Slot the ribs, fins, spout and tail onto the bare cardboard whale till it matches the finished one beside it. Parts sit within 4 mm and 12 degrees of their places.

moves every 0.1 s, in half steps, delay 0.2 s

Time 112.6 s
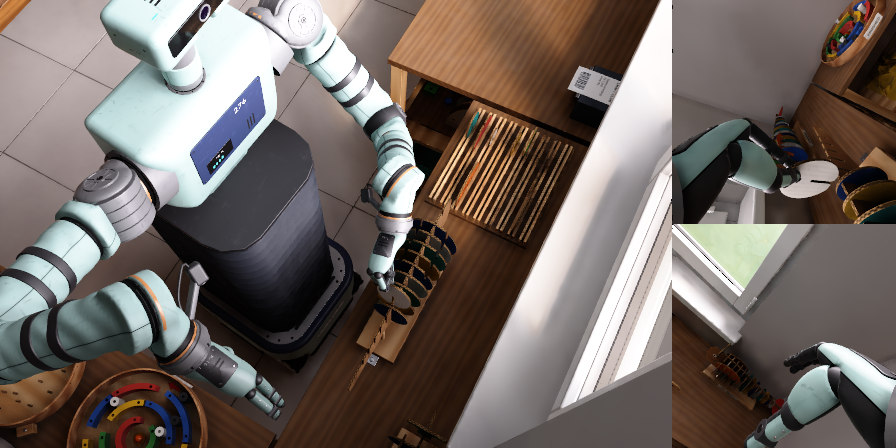C565 R456704290500600500582500443080t513490603i518589604m503590605e370690299 L502779344519592467548521585000t512468605i514455606m505463559e505782437

Le502498499
hold
hold
hold
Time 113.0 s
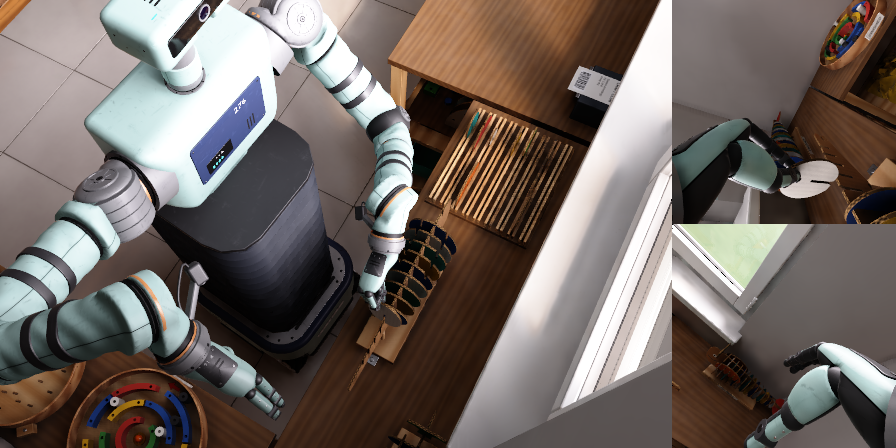C565 R456704290500600500582500443080t513490603i518589604m503590605e370690299 L500781340519592466549521585000t512468605i514455606m505463559e506781437

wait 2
L500496504
hold
L500498504
hold
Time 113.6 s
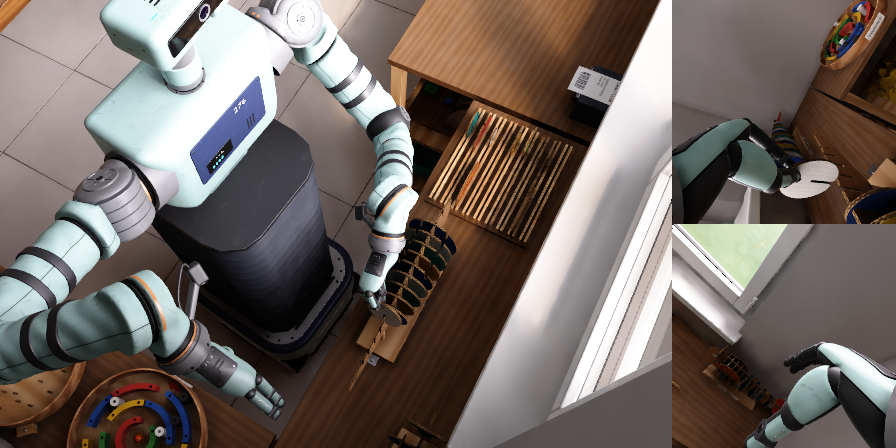C565 R456704290500600500582500443080t513490603i518589604m503590605e370690299 L500781340519592466549522585000t512468605i514455606m505463559e506781437

hold
L497502502510494494500
L496510500517490490500
L496522500513492495500
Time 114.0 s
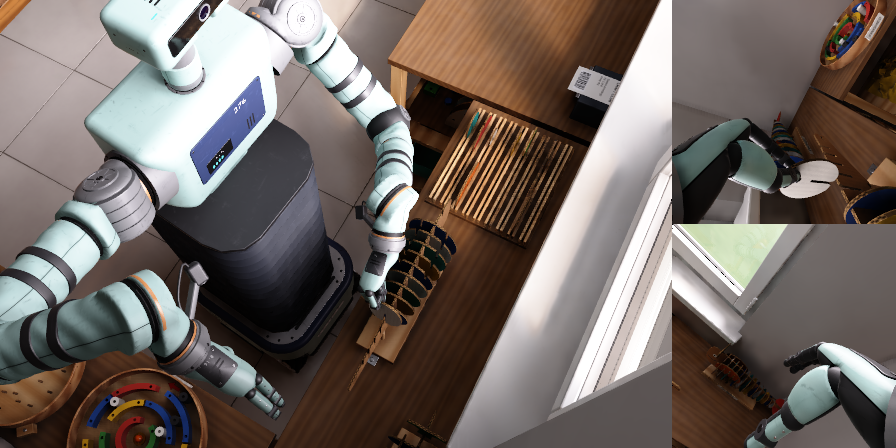C565 R456704290500600500582500443080t513490603i518589604m503590605e370690299 L500782340521593469547518586000t512468605i514455605m505463559e507780436

L499534503
L500536504
L500530504500500500500
L499516503
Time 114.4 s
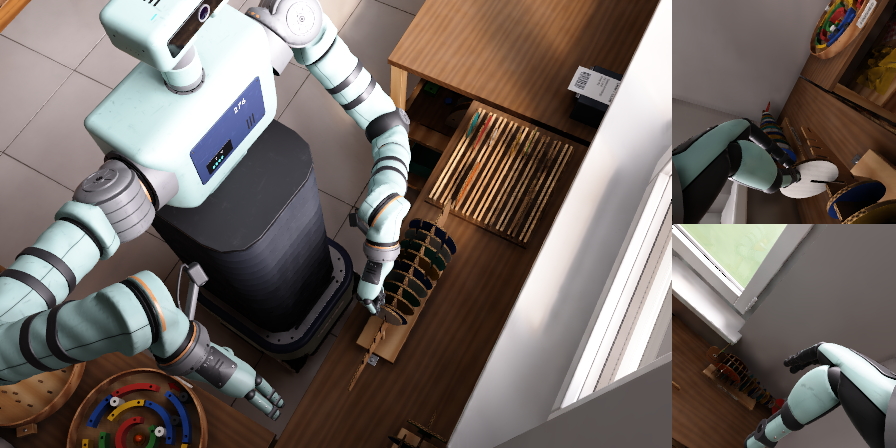C565 R456704290500600500582500443080t513490603i518589604m503590605e370690299 L500789340524594476545512589000t512468605i514455606m505463559e505781436

hold
hold
hold
L499500503
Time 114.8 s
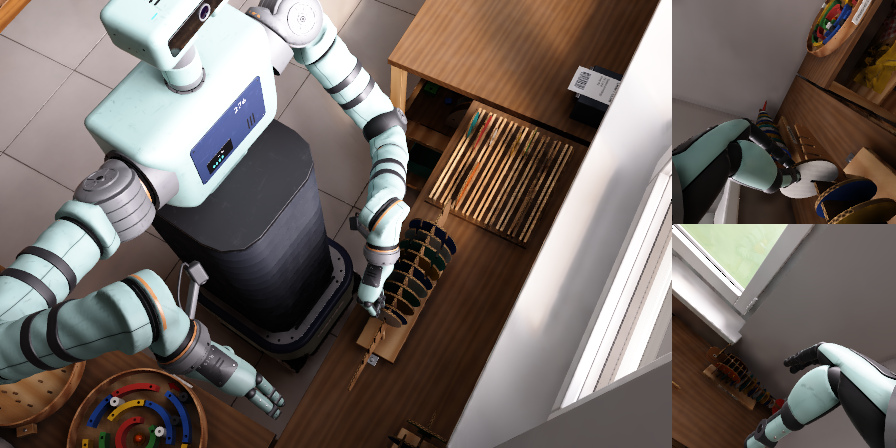C565 R456704290500600500582500443080t513490603i518589604m503590605e370690299 L499791340524594476545511589000t512468605i514455606m505463559e504782436

L499506503500502500500
L499514503
L499520503502500499500
L498530501505500497500e503500501
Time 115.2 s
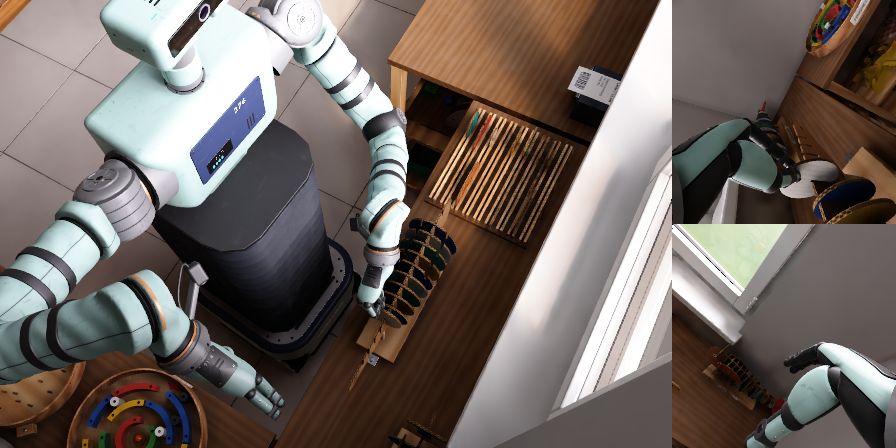C565 R456704290500600500582500443080t513490603i518589604m503590605e370690299 L499793340524594476545511588000t512468605i514455606m505463559e504783437

L498536501508500493500e512490500
L498534501509500492500e510492497
L498528501509500495500
L499518503505500497500
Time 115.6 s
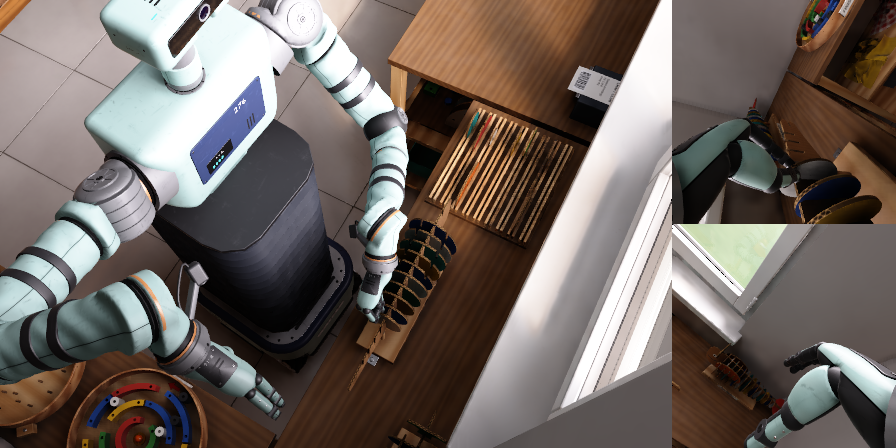C565 R456703290500600500582500443080t513490603i518589604m503590605e370690299 L499801340527594481546505589000t512468605i514455605m505463559e505782437

hold
hold
L499498503t500497499i500503499
Lt500499500i500501500
Lt500501500i500499500
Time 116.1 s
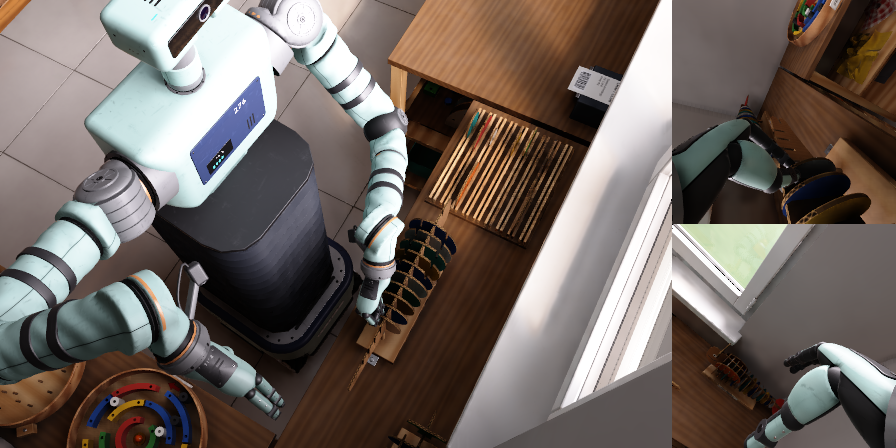C565 R456704290500600500582500443080t513490603i518589604m503590605e370690299 L499804340529594483546502589000t512468605i514455606m505463559e505782437

L498492501t500502500i500499500
L498480501t500502500i500498500
L500466504t500503500i499497500
L503446510t500504500i499494500m500500501
L509434520500498500500t500503500m500500502
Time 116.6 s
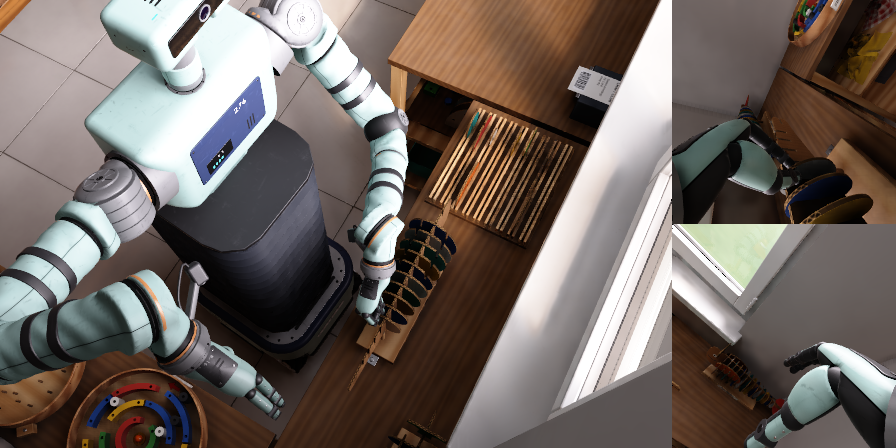C565 R456704290500600500582500443080t513490603i518589604m503590605e370690299 L499801340528594483546502589000t512470605i514453606m505463559e506781436

L523450549500492500500t501501500
L535474577500486500500m500500502
L542490589500476500500e510516573
L541498592501468502500m500500501e499518574
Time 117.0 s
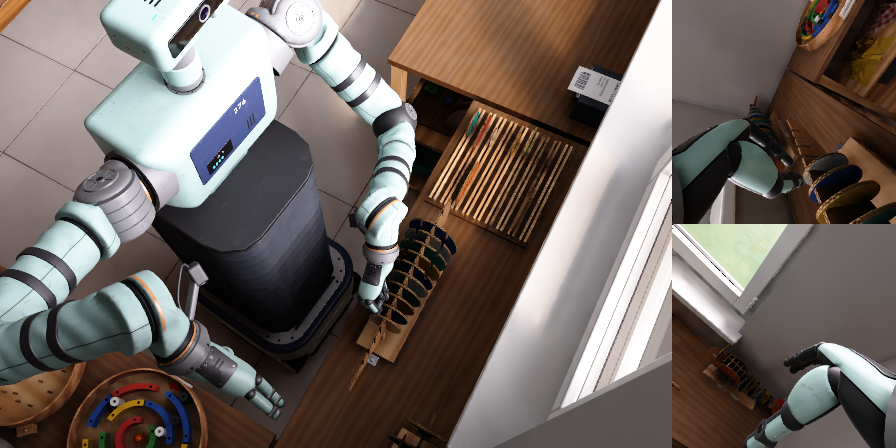C565 R456704290500600500582500443080t513490603i518589604m503590605e370690299 L503791347529594484542502591005t512473605i513448606m505463561e511779442

L540498590501464502500e498514573
L541498587501462502500m500500501e497512571
L541500587503462501500
L543500586502462499500
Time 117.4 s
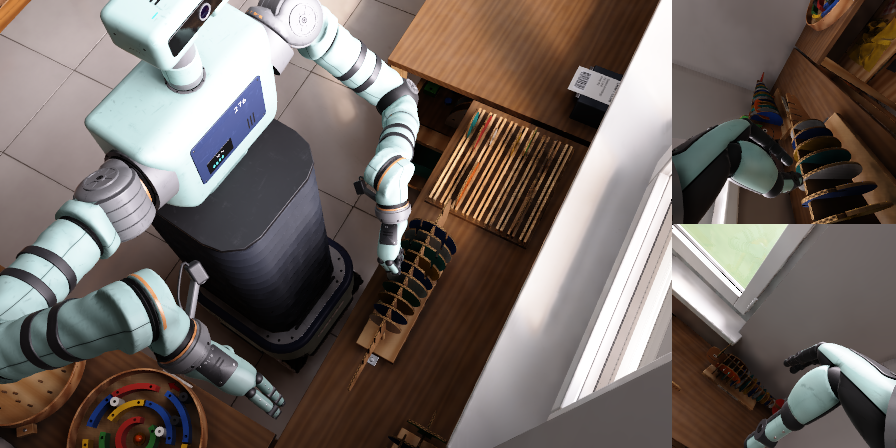C565 R456703290500600500582500443080t513490603i518589604m503590605e370690299 L512790367531595491520503598005t513473605i513448606m505463562e511782459

L544502588502462499500
L542504589501464502500
L542510589501464502500e475504572
L542516589502462499500
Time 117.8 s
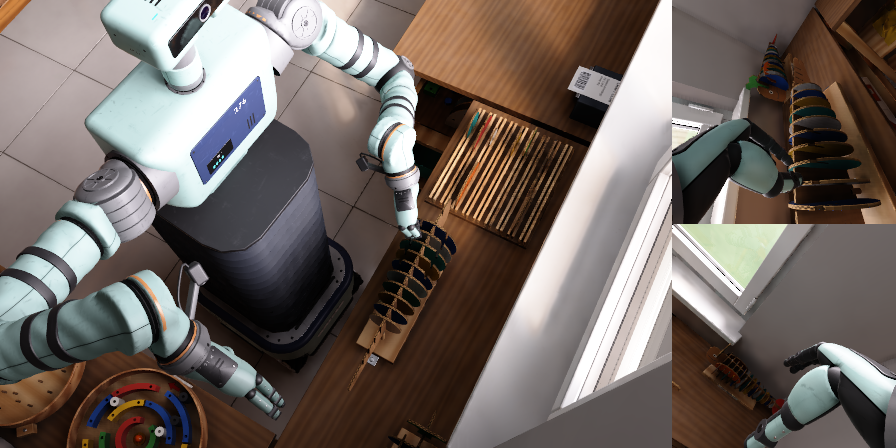C565 R456704290500600500582500443080t513490603i518589604m503590605e370690299 L521790386532595501492502600005t513473605i513448606m505463562e509782475

L542520589502462499500
L544524588502462499500
L544526588500462500500
L541526587501464502500
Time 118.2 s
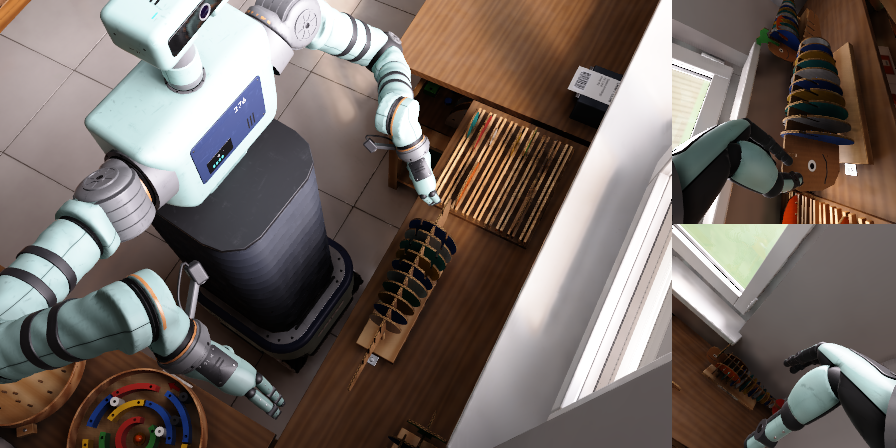C565 R456703290500600500582500443080t513490603i518589604m503590605e370690299 L530794405530595509465502594005t513473605i513448606m505463562e501783491

L541526587503464501500
L542526589502462499500e457498546
L542524589502462499500e457498538
L543524586502464499500
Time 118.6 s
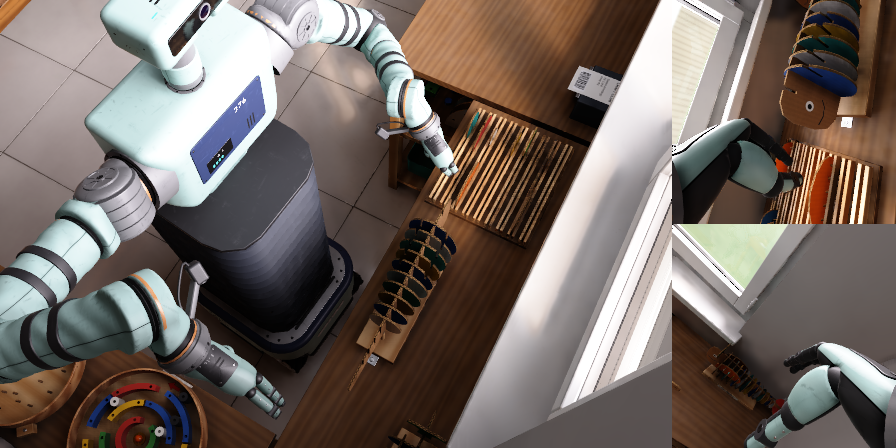C565 R457703290500600500582500443080t513490603i518589604m503590605e370690299 L539800424525595518440501580005t513473605i513448606m505463562e492781504

L543526586500464500500
L541526587500464500500
L540524585502468499500
L539526579503476501500
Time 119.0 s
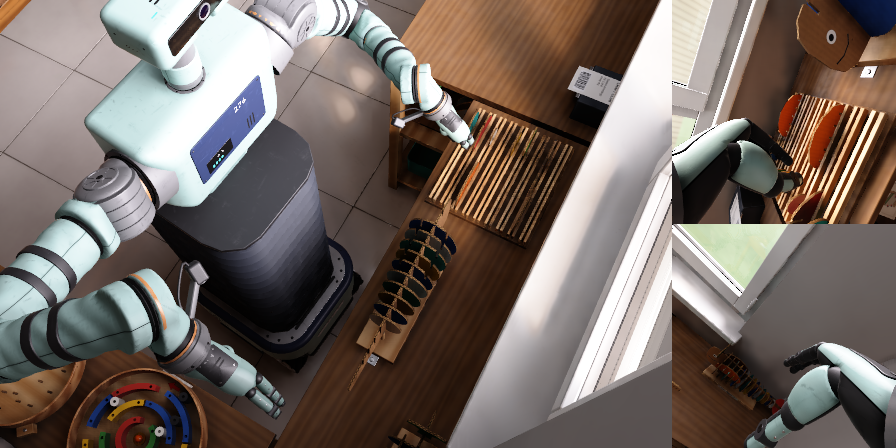C565 R457703290500600500582500443080t513490603i518589604m503590605e370690299 L548806444519595523421501561005t513473605i513448606m505463562e484779511

L529526562502488499500
L519522545502496499500
L510512525
hold
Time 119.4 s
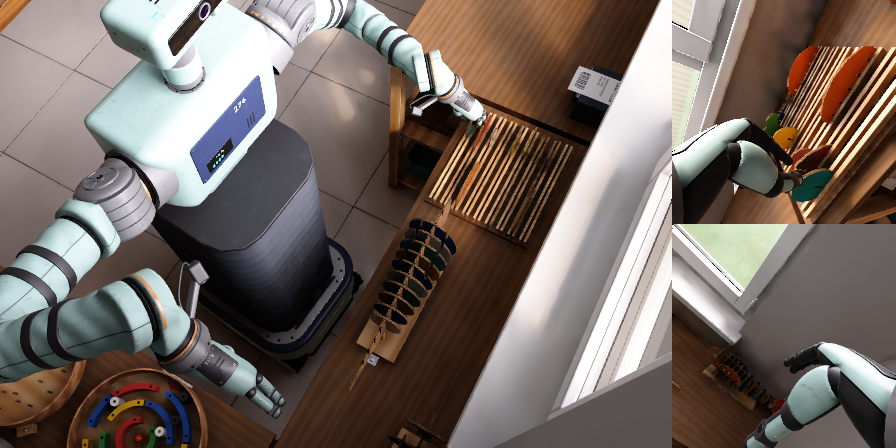C565 R457703290500600500582500443080t513490603i518589604m503590605e370690299 L555812459515595527413500549005t513473605i513448606m505463562e481777515

hold
hold
hold
hold
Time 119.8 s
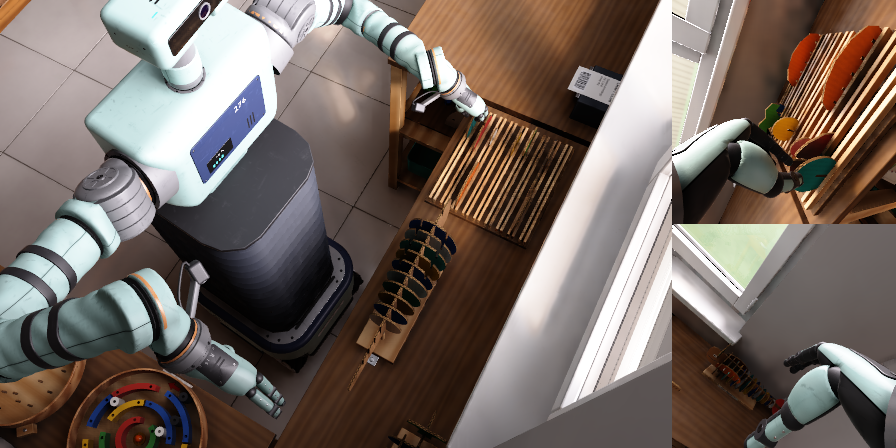C565 R457703290500600500582500443080t513490603i518589604m503590605e370690299 L556813461515595527413500549005t513473605i513448606m505463562e480776516

L496498498
hold
hold
hold
L502508499t500494500i501506500
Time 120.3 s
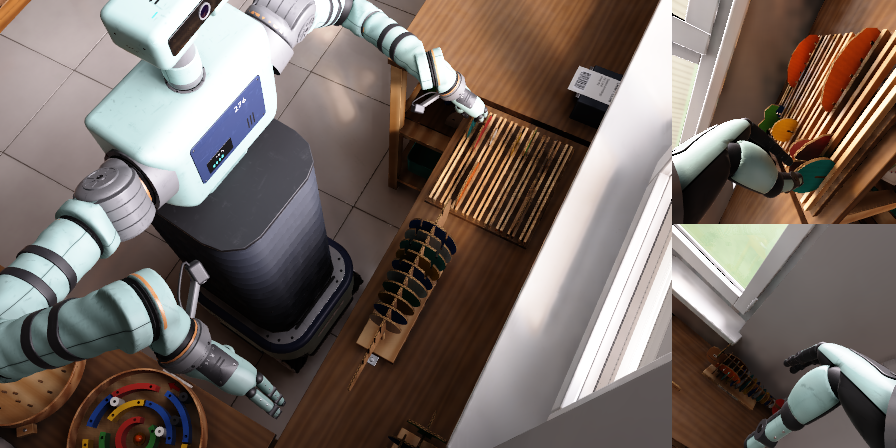C565 R457703290500600500582500443080t513490603i518589604m503590605e370690299 L556813460515595527413500549005t513473605i513448606m505463562e480777515

L503518498
L503518501t500494500i501507500
L500512504t500494500i501507499
L500506504t500498499i500504499
